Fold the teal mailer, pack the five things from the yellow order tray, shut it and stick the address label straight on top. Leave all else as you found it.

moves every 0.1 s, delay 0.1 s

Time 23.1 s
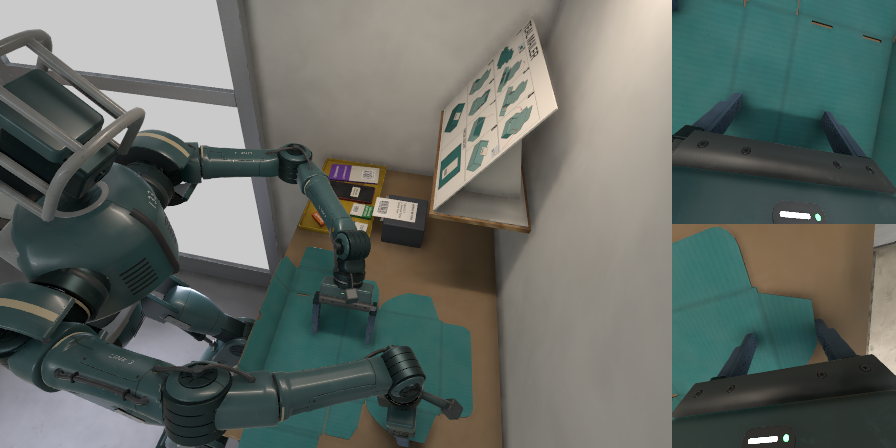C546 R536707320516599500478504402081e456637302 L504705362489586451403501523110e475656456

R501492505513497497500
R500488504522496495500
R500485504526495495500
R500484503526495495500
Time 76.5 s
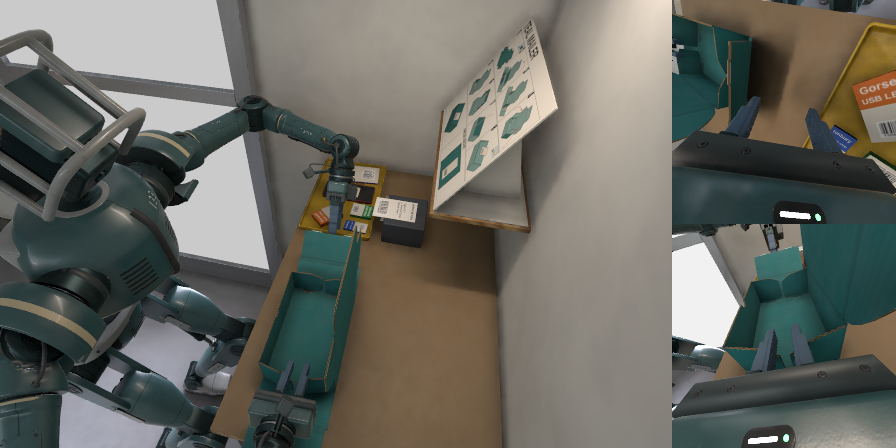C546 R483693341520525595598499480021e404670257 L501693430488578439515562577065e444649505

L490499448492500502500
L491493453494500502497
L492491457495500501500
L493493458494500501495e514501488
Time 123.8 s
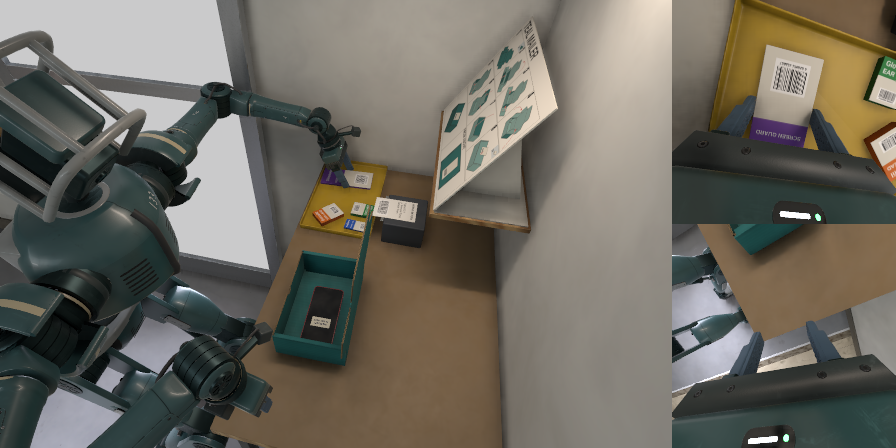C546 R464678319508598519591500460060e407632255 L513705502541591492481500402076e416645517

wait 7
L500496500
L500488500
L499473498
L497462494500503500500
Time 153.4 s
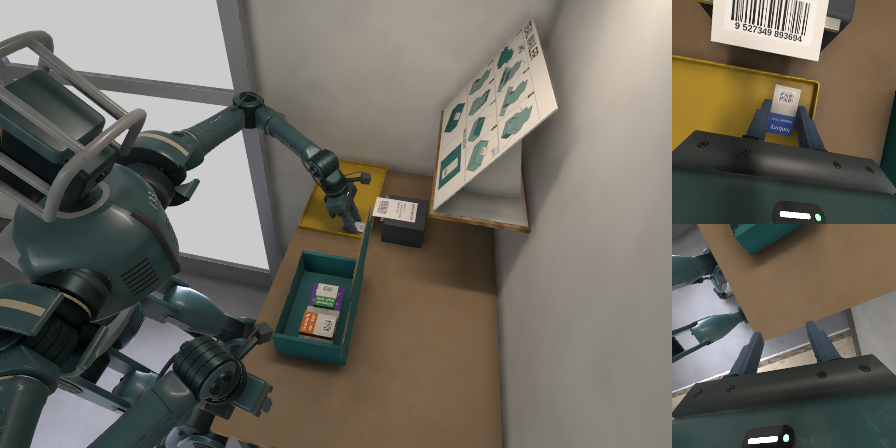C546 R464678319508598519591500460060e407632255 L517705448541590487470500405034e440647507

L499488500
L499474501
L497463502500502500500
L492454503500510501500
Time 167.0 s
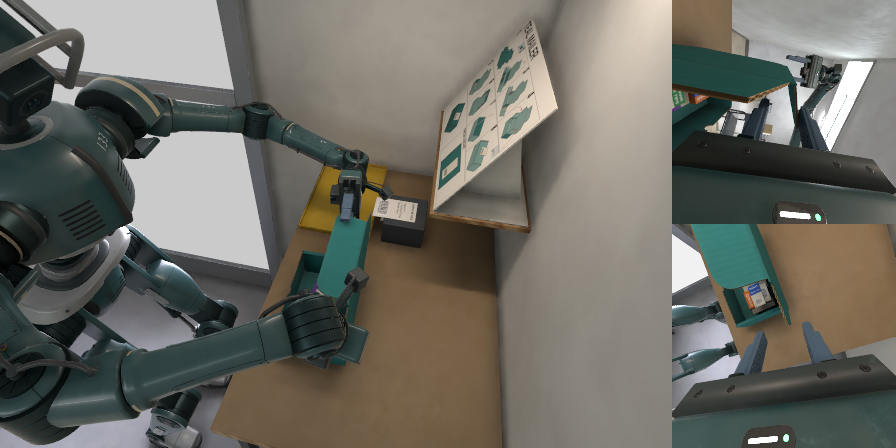C546 R501653333511591541593505464050e422610294 L506651396487500401504400499045e449644488

L506487522508501528500
L509489534507503515500
L510494528509509488500
L509499514512516462500
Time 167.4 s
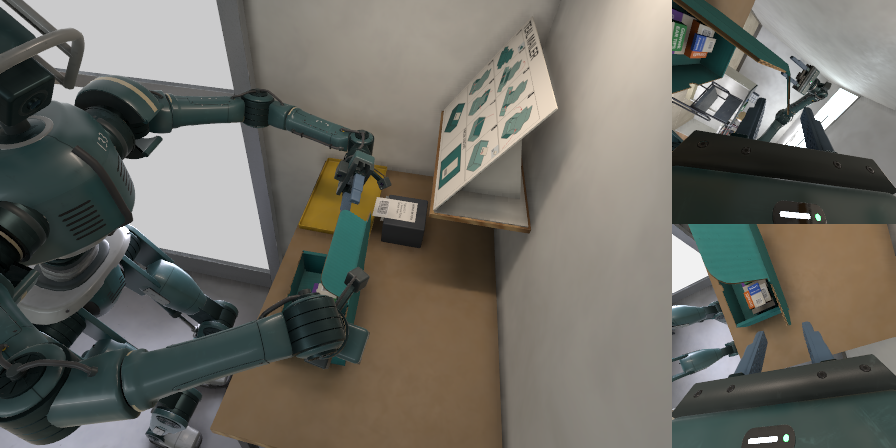C546 R501653333511591541593505464050e422610294 L509646406483508402534407487050e449637491

L509502504513521450500
L510504505514524448500
L510505507514526449500e514470476
L511506507515527451500
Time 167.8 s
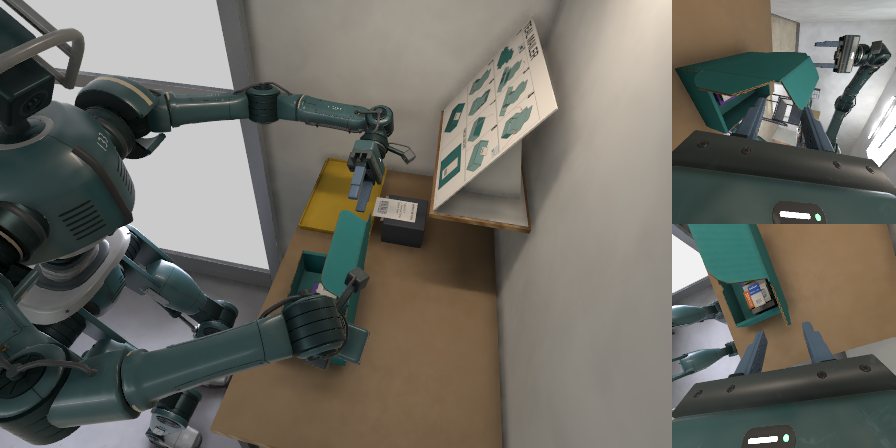C546 R501653333511591541593505464050e422610294 L513647409472543414459414470050e456628481

L511507508517529453500
L512507509519531454500
L513508510521533457500
L513508509522531462500
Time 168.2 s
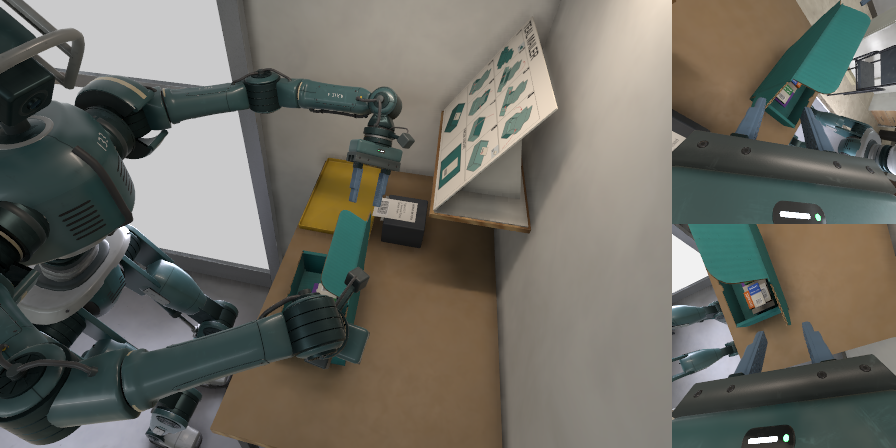C546 R501653333511591541593505464050e422610294 L519650413485582445403476491050e459615475

L509505505515520476500
hold
L500501501501501499500
hold
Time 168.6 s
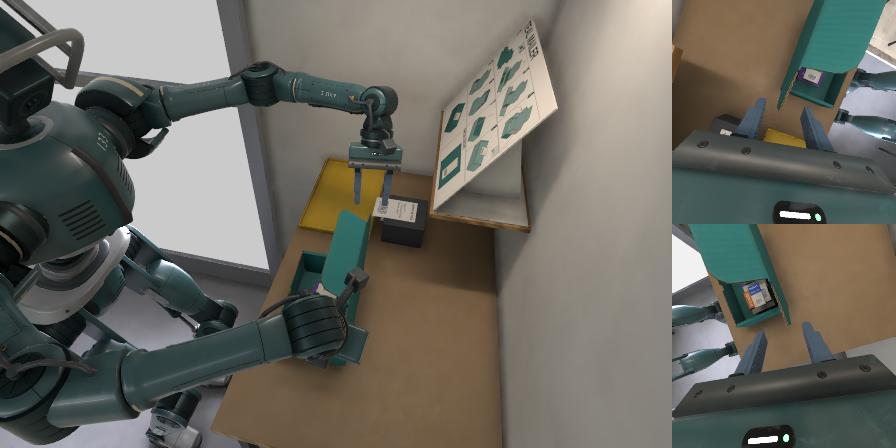C546 R501653333511591541593505464050e422610294 L521652415495591458400498506050e459612475

hold
hold
hold
R502510505500504501497 L499509498500496501497
R505519510501508503500 L498519497500493503500
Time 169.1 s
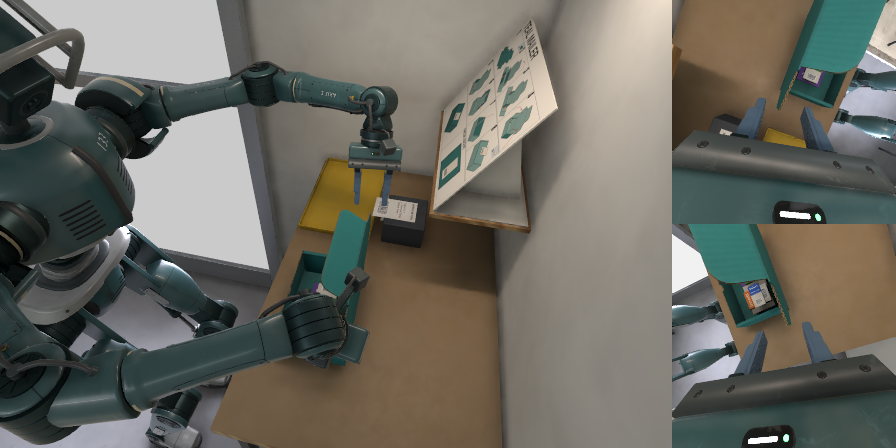C546 R501653333512591541593505463050e422610294 L521652414495591458400497506050e459612475

R506524513501510503497 L498525496500492504497
R506522512501510503500 L498523496500492503500
R503515507501507502497 L498514497500494502497
R501506503500504501500 L499506499500496502500
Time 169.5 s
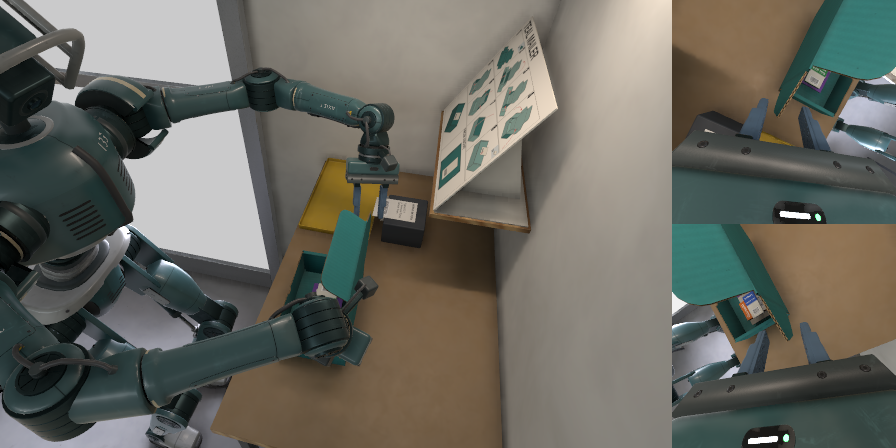C546 R503662338513591540587510451041e424613296 L520661413496591458400493494041e459616476

R500501501500503501497 L500501500500497501497
R499500501501503502500 L499500500500497501500
R497500502502508504497 L496500500501490504497
R494500503502515506500 L492500500501483508500
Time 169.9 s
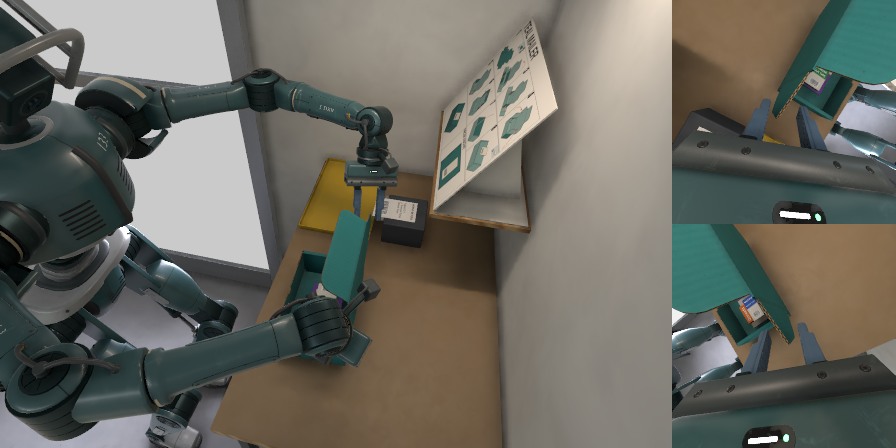C546 R503663339513590541582513445035e424614296 L519662413496591458402489486035e458616477

R491500504502520508497 L488500499501478510497
R489501506503522508500 L486501498500475510500
R487501509504524508497 L483501497500474509497
R486501512504526507500e489491488 L481502495500474508500e492495519
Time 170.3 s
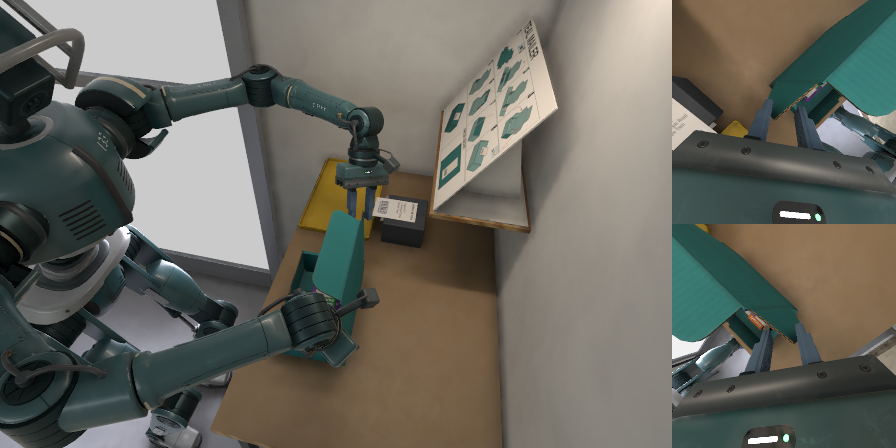C546 R499664342515590540559524423030e420612292 L514662412498590457415476453029e456616483

R485502514504526506497 L481503493498474507497e492493517
R486504516505527504500 L481504491497473507500e492496516
R487506517506527503497 L481505489496473506497
R488506518506526501500 L481507488495474504500
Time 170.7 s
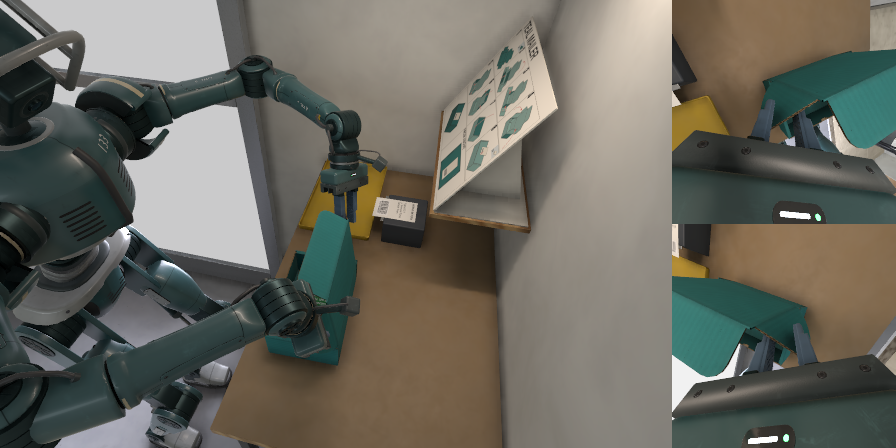C546 R493665348525589538523532408024e415609287 L506663409507589455441467426025e452614490

R489509517506523498497 L482510488494477500497
R490511517505520495500 L484512488493480497500
R490514514504515491497 L486514492493485493497
R490515511503509488500 L487515495493490490500
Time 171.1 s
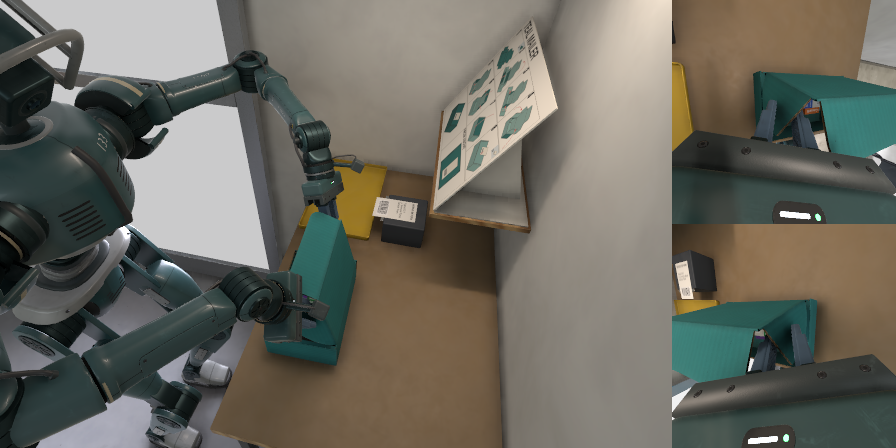C546 R488668354543584534499538407020e412606284 L499667405525584451463462415021e448614497

R489517506501504485497 L488518499493495487497
R490519504500501484500 L490519501493499485500
R492522503499499483497e491524489 L492521503494501484497
R493523503499498484500e492533491 L493522502494501485500
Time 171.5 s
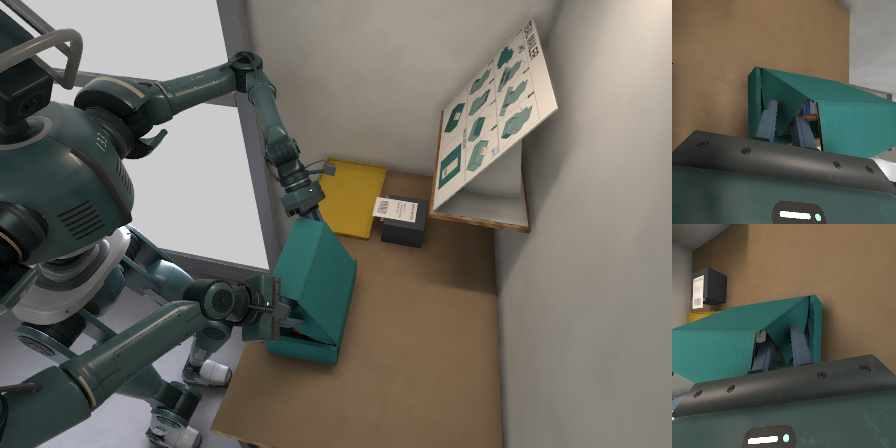C546 R484673356560573532504538407020e409609281 L494672404542573445458462417020e444618502

R494523502500498487500e491535492 L494521502495501487500e492516506
R495522501501499490500e491532494 L495520502496501490497e490520509
R496521500501499493500 L496518503497502494497e491519506
R497522499501499497500 L497519503498501497500
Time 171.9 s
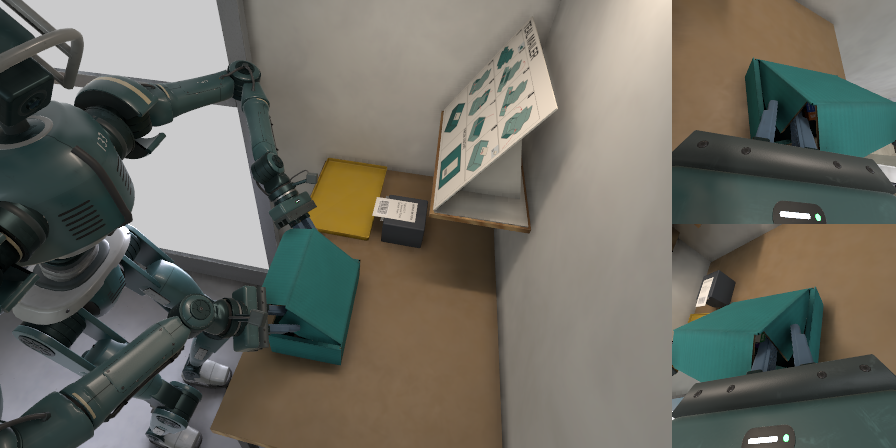C546 R480680357573560532513534407021e405622278 L490679405553560440450465421020e440626507

R500515498501499500506 L500512502
hold
R502506497
hold
hold
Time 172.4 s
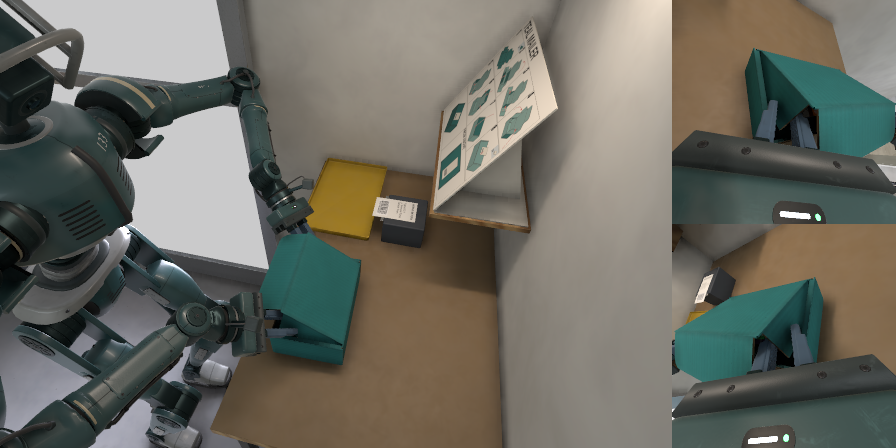C546 R479683358574558534515534407021e404627277 L489683405554558439449466421020e438630508

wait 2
R501505497500500501514
R500505496500500501509e496507499
R500503497e494508497 L502502501
R500500498500500499500e495507498 L502502501500501500497
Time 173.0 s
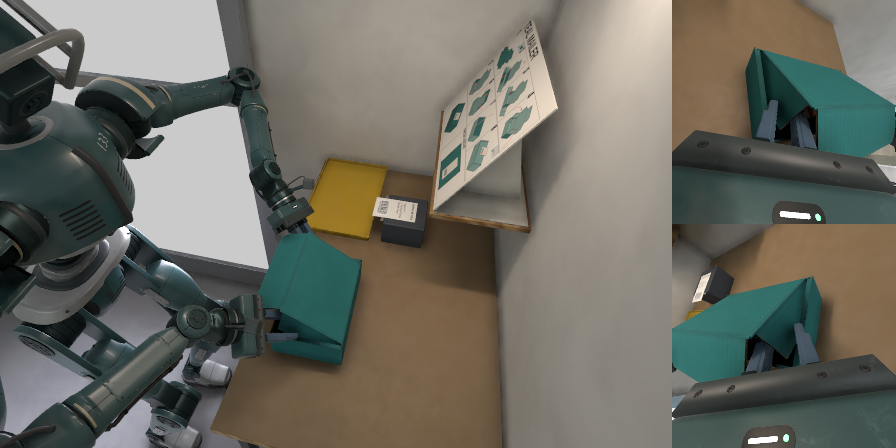C546 R479684357574558534515534407030e403629277 L490683405554558439449465421019e438630508

R500500498
R499500498
R495500497
R489500495
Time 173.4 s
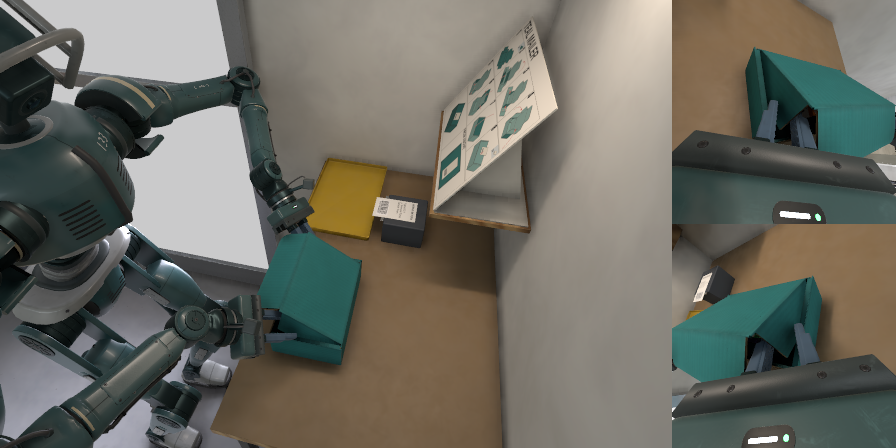C546 R478684357574558534515534407030e401630276 L489683405554558439448465422019e438630508

R485496493
R483492490
R481488484
R480485477
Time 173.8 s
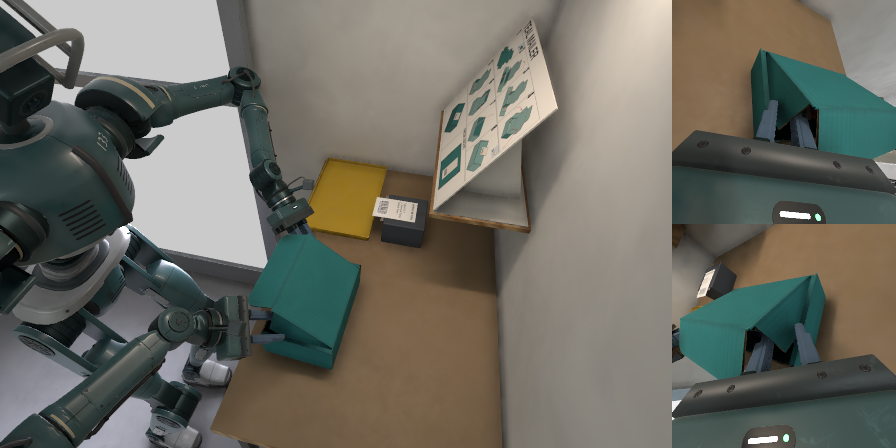C546 R472682356574558535516535408032e397630274 L489683404553558438447465422019e438630507

R480483469
R481484468e461481483
R487488478e472485489 L504501507500498500497
Re491494497
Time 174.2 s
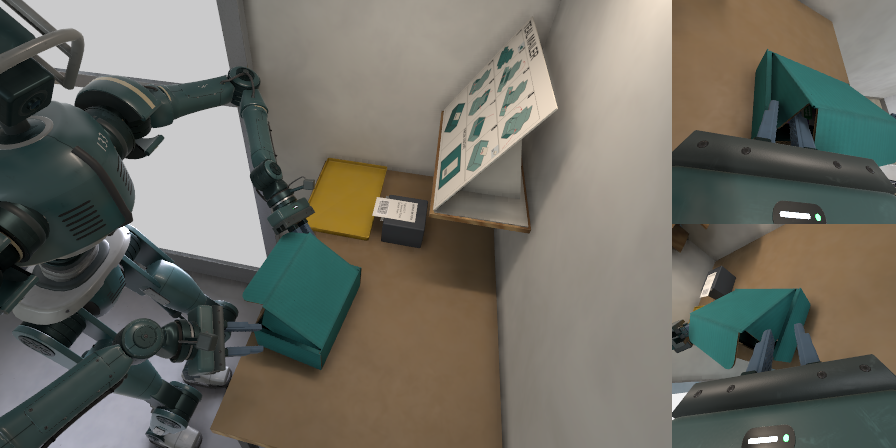C546 R463675345575557534515534407030e381623266 L490683405554558439449466421017e438630508

L501501500500500501497
hold
L501501501499500500497
hold
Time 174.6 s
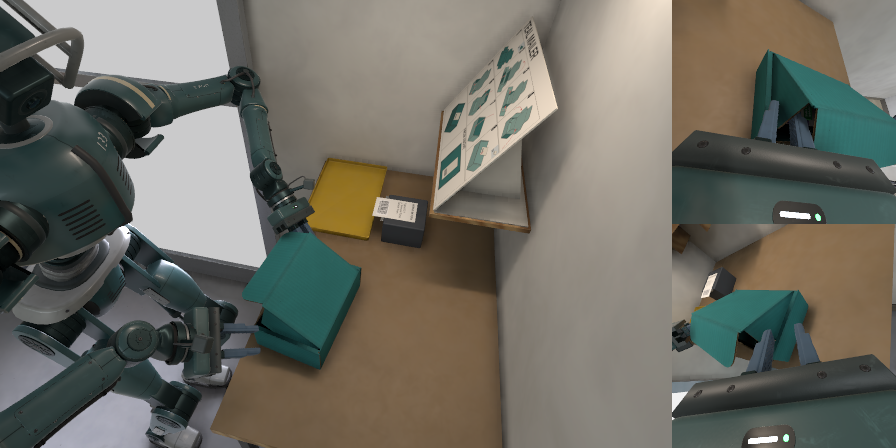C546 R463675344575558534515534407030e381623266 L490683405554558439449465421016e438630508

L501501501500500500497
hold
L500501500500500501497
L500501500499500501500
hold
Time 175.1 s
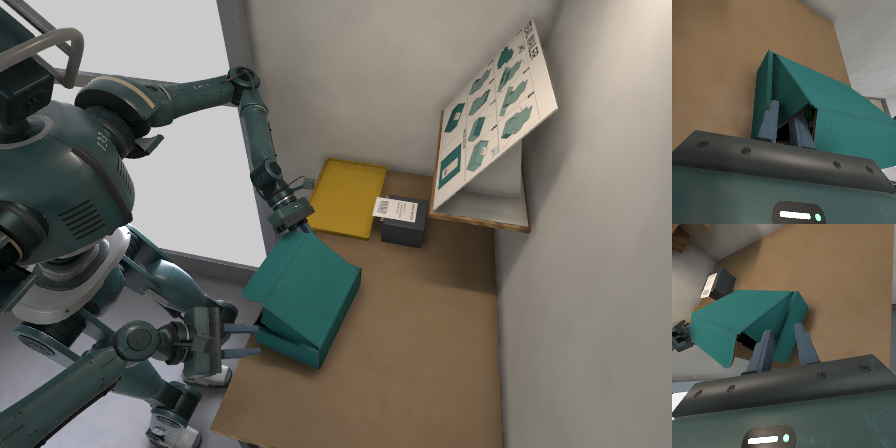C546 R463675345575558533515534407030e381623266 L490683405554558439449466421016e438630508

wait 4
R500500499
hold
hold
hold
R492486508482499503533 L500501500500500501492
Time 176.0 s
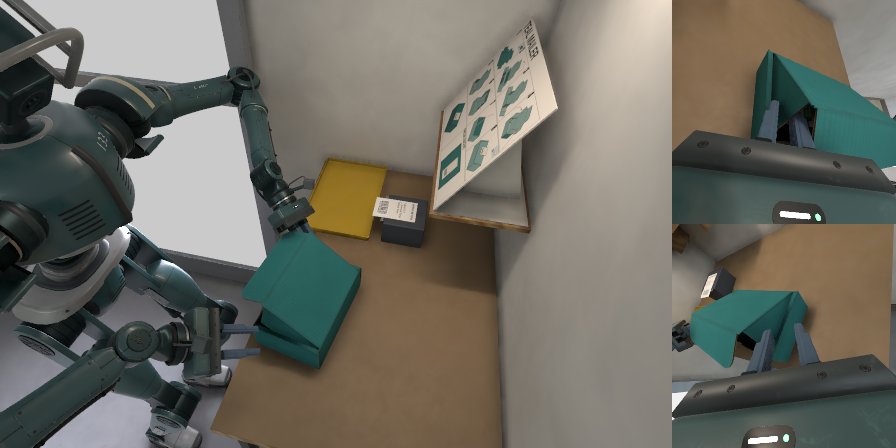C546 R463675344575558534515534407030e381623266 L490683405554558439449466421016e438630508

R484472516464496507500
R488468524458491514500
R498473527461487519500e570442550
R508479533468480525500e559446556
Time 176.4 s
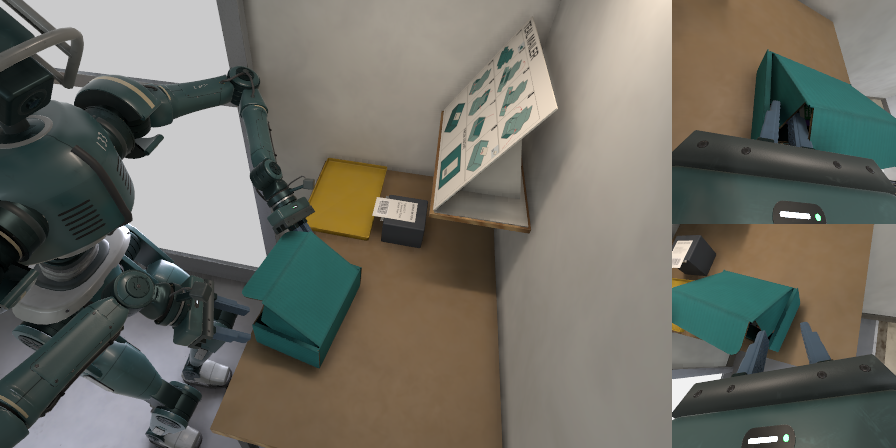C546 R459666350567574512520498402050e398611273 L490683406554559440448466421013e438630508

R515485539476474530500 L501501500499500501494
R520492542486469533500
R522499542493465533500 L501501500498499501504
R522506538499465530500
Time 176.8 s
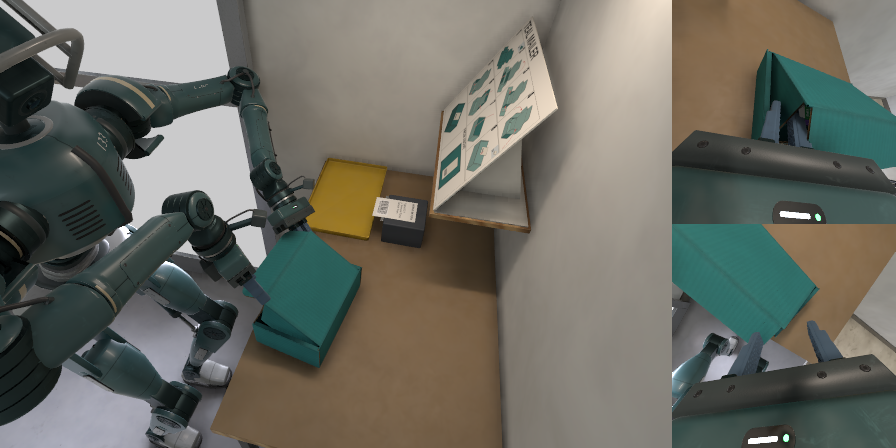C546 R465660365531595498558480421063e420595297 L490683406554559440448467421012e438630508

R521509535503466527500
R515514526504473520500 L500501499499500501500
R506520514503486510500
R500523504500496502500 L501502500499500501514
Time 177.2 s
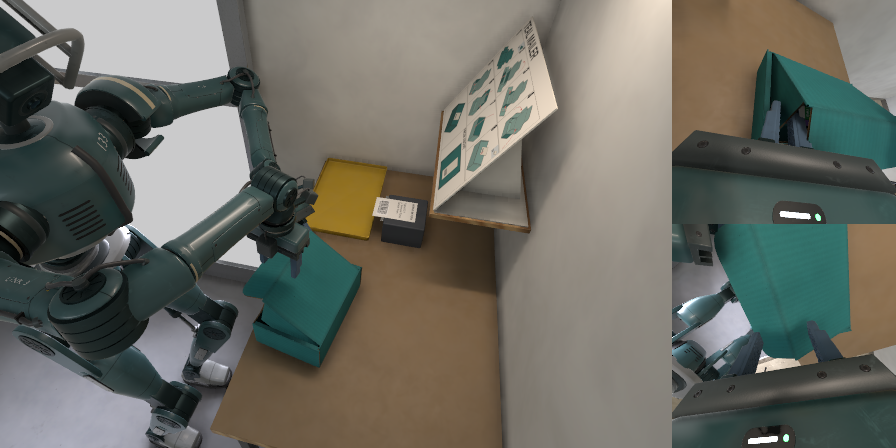C546 R473663379491599505589511457063e433604317 L490683406554558439448466421012e438630508

R497523501499500497500 L501502501
R497517501499500496500 L500502502
R499510500 L500502503
L501501502500500500500
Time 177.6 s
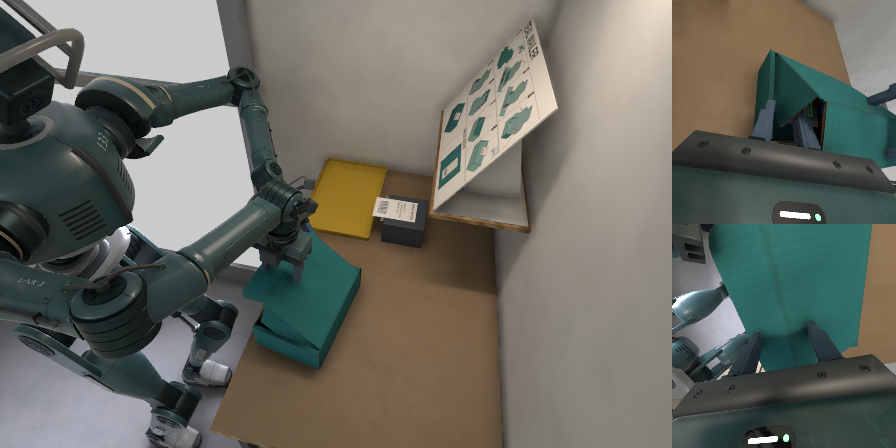C546 R472672381491600504591510460063e434608318 L490684406554558439449465421026e437630508

hold
L498500503
L492500507
L488498512
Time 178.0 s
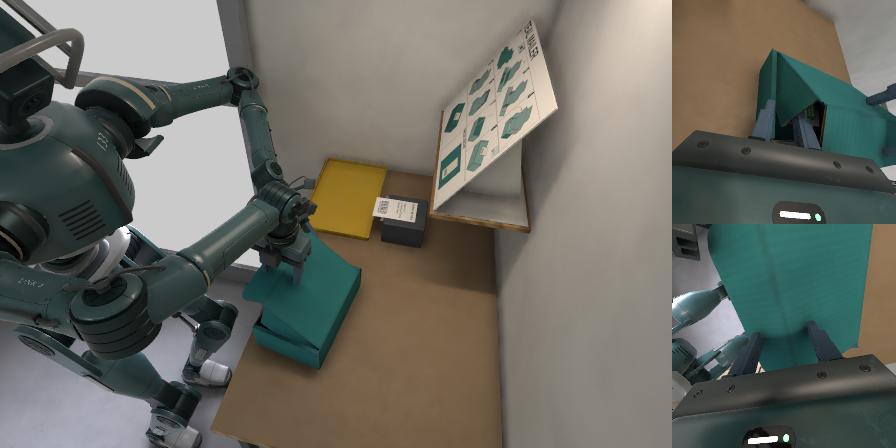C546 R472672381491600504591510460063e434608318 L490684407554558439448466421026e437630509

L487493516
L488488521
L489484527
R500501499499500499500 L496486528506502498519
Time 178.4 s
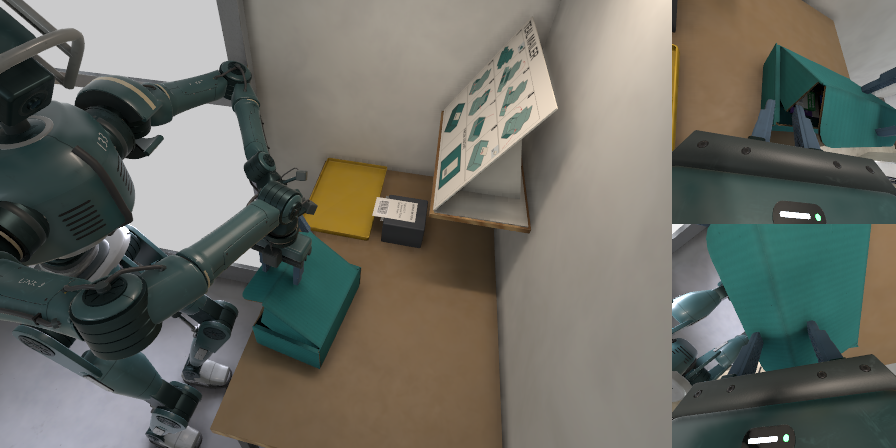C546 R472672381491600504591510460063e434608318 L484681415554558439449466421026e427626517

R500501499499500498500 L509494523517505494500
R500501500499500497500 L522504515528509492500e519486488
R501502500498500496500 L531511507536513491500e536485476
L534513500539519494500e545483465
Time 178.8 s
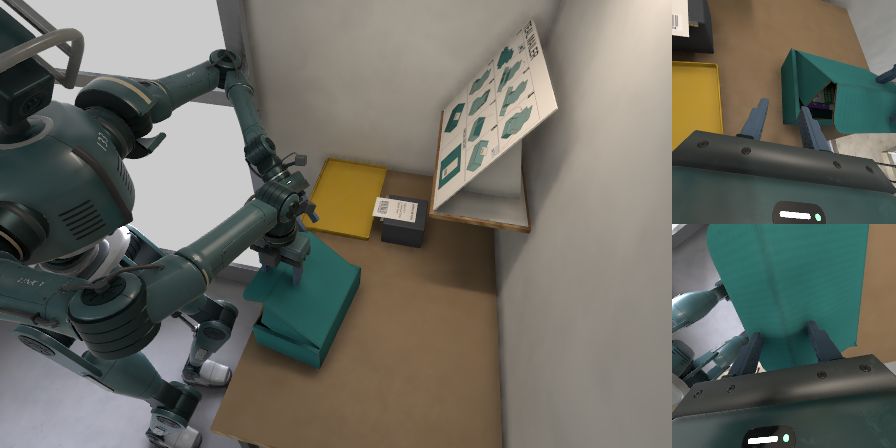C546 R472673381494600503591507460063e434608317 L487679423555567449442487420045e428622517

Re500497501 L532514494540524500500e547479455
L527512488535529505500e544475449
L520509483526533510500e534478453
L513505480518536513500
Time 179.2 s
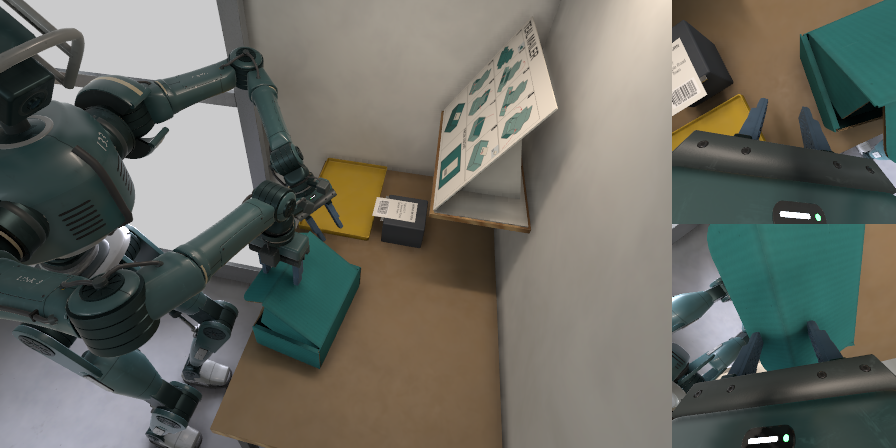C546 R472673381496600501592504460063e433607318 L502685420541588477415528455045e449611495

L507502478512538515500
L502500477506540515500
L498498476501542516500
L496497478498540515500
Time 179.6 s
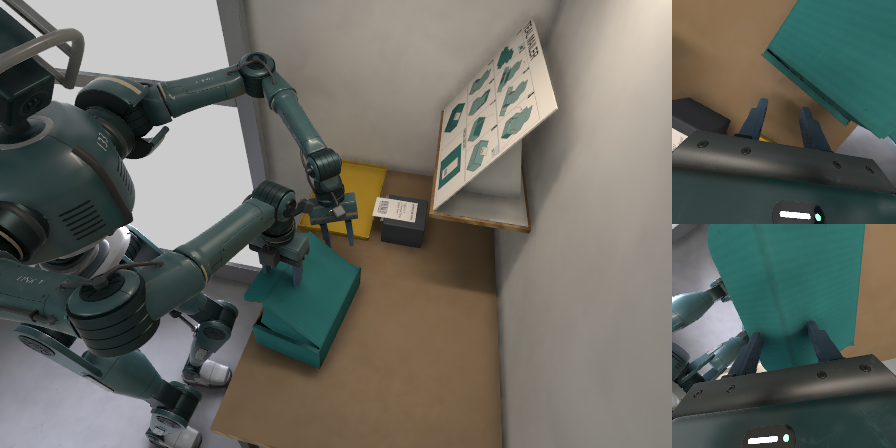C546 R472673381496600502592504460063e433607318 L505685412513597478401514503045e456612484

L497497486498526510500
hold
hold
hold
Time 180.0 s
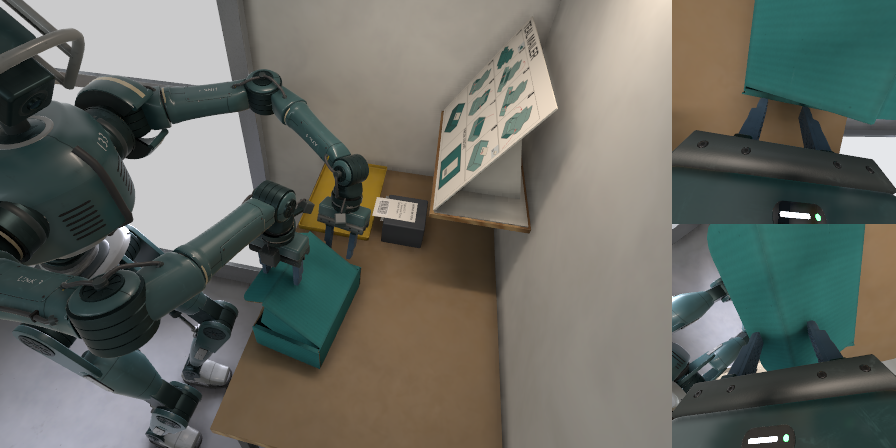C546 R472673381496600502592504460063e433607318 L503684406489597476409500541045e459616474

hold
L500500500
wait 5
L501500500
hold
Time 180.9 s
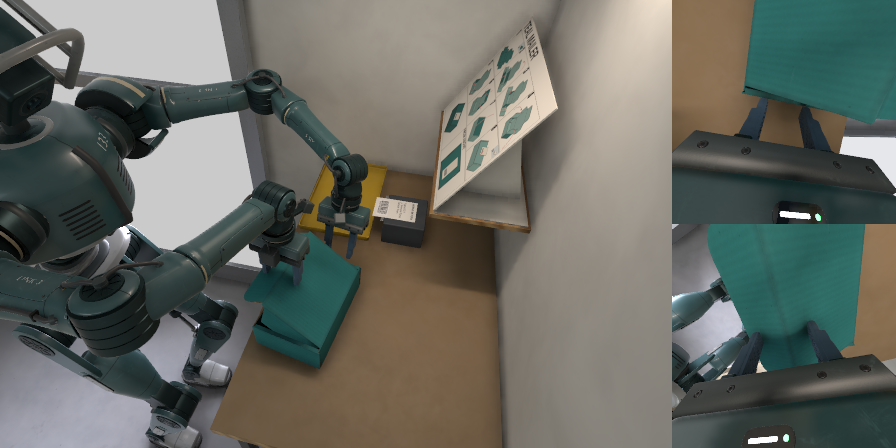C546 R472673381496600502592504460063e433607318 L503684406490597476408500540045e459616474

hold
L500502500
L498507499
L496512498
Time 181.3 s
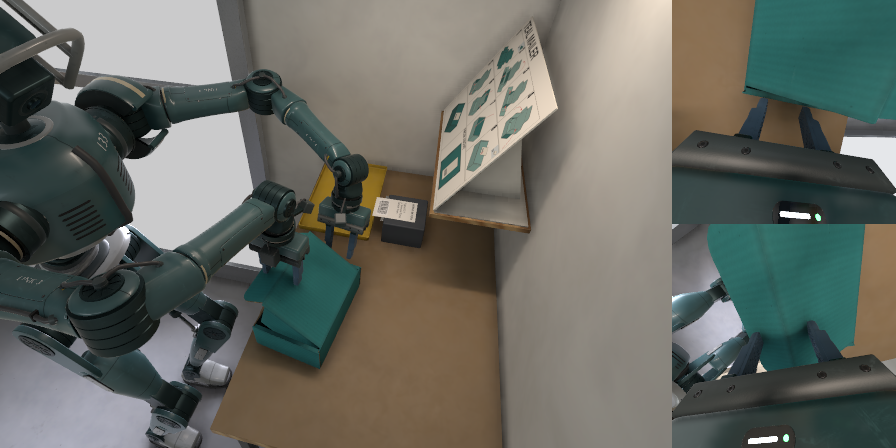C546 R472673381496600502592504460063e433607318 L503685406490597476408500540045e459616474

L496515498
L498513499
L500507500
R500501500500500498494
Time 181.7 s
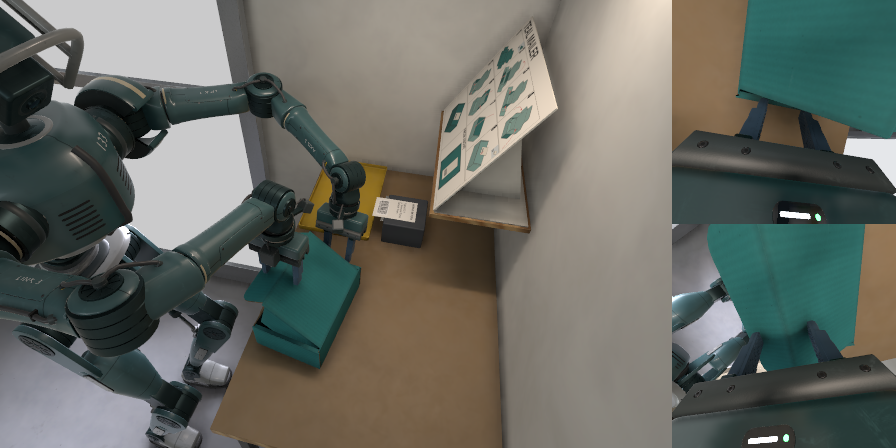C546 R472673381497600501592504460063e433607318 L502689406490596476408501540044e459618474

R501503500497500492500
R501505500493500485493
R502505501492500482500
R503505501492500482495
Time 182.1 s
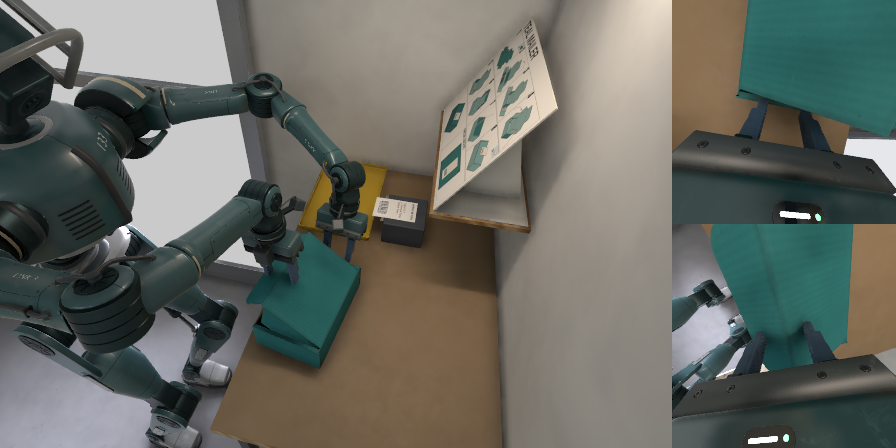C546 R472674381511599495591488460053e433604317 L502689406490596475408501540044e459618474

R505505499492500482500 L499507500
R506505499492500482494
R506505498492501482500
R507505498492501482492
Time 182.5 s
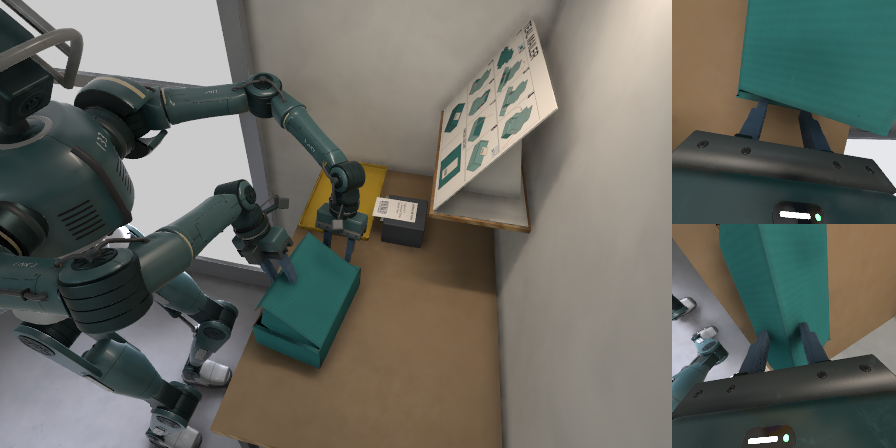C546 R473676380537592484584460463042e433599321 L502689406490596475408501540044e459618474

R508504497492500482495
R507504497493500483500
R505505498494500485490
R503507499494500487500
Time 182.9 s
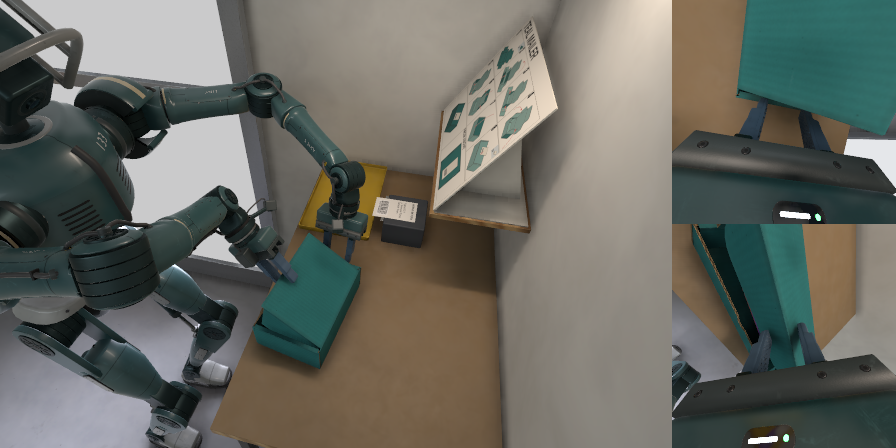C546 R475677380558577475571437469037e434598327 L502689406490596475408501540044e459618474

R502509500495500489500
R499511501496501491509
R498513501497501493500
R497513501497500495500
